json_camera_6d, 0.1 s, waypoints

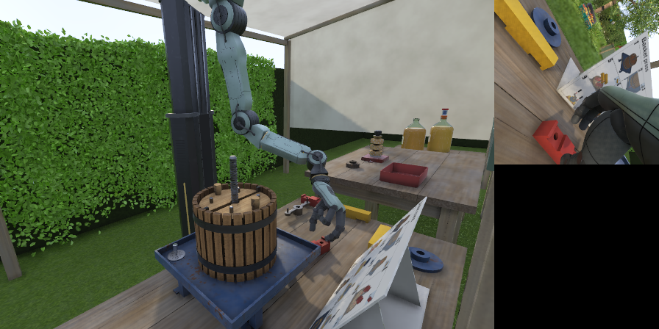R 255 230 819, -40 92 -3, 54 20 -82, 54, tips 20 20 148, 30 93 150, 8 93 150, -13 49 79. Base. Camera 519, -3 -97 -26
{"arm": {"position": [0.255, 0.230, 0.819], "rotation": [0.744, 0.342, 0.573, 0.537, 0.204, -0.819], "gripper": 0.054, "thumb": [0.020, 0.020, 0.148], "index": [0.030, 0.093, 0.150], "middle": [0.008, 0.093, 0.150], "ring": [-0.013, 0.049, 0.079]}, "base": [0.000, 0.000, 0.000]}

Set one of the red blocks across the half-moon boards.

{"arm": {"position": [0.250, 0.244, 0.819], "rotation": [0.745, 0.341, 0.573, 0.538, 0.202, -0.819], "gripper": 0.054, "thumb": [0.020, 0.020, 0.148], "index": [0.030, 0.093, 0.150], "middle": [0.008, 0.093, 0.150], "ring": [-0.013, 0.049, 0.079]}, "base": [-0.001, 0.000, 0.000]}
